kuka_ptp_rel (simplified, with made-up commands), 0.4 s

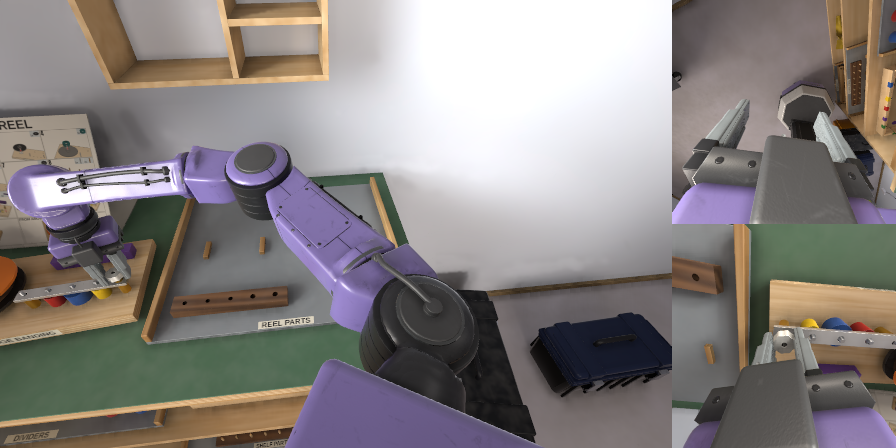R joints 97 33 77 61 -48 -103 -82, 638 -259 880, 0 0 -100, 63 77 0, 29. L joints 165 -12 -11 120 35 -57 -5, 428 276 949, 0 0 -100, 0 -100 0, 94. Torso joints 674. Base. Head -67 44. Camera 82 -75 1394, 28 -66 -70, -92 -39 0

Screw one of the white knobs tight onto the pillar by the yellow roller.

R: PTP_REL {A1 4.43, A2 -1.00, A3 -8.43, A4 0.61, A5 3.93, A6 4.58, A7 45.46}
R: GRIP(23.8)
L: PTP_REL {A1 -0.07, A2 -0.02, A3 0.03, A4 -0.06, A5 0.01, A6 0.00, A7 0.04}
